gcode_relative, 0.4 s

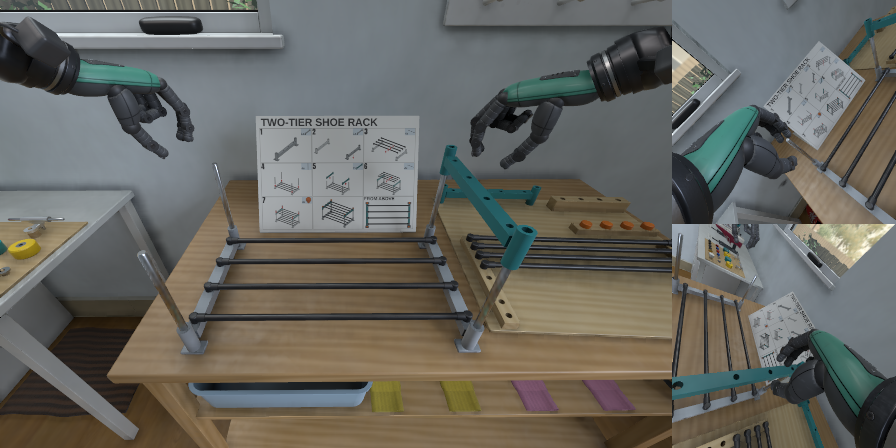R 589 -248 297, 15 19 -97, 58 78 24, 30, tips 15 24 125, 24 69 126, 6 69 125, -10 41 65, -21 39 60. L 599 260 313, 23 -14 -96, -84 46 -27, 30, tips 15 -24 125, 24 -69 126, 6 -69 126, -10 -40 66, -21 -39 59. Base. Head 0 27. Camera 166 0 471, 80 0 -60, 0 -100 0

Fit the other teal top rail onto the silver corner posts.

T1 G91 G1 X6.6 Y-7.3 Z11.0 A0.7 B-0.7 C-15.9 S29.9
T2 G91 G1 X0.3 Y-0.7 Z-0.5 A0.4 B-0.2 C-0.8 S29.8
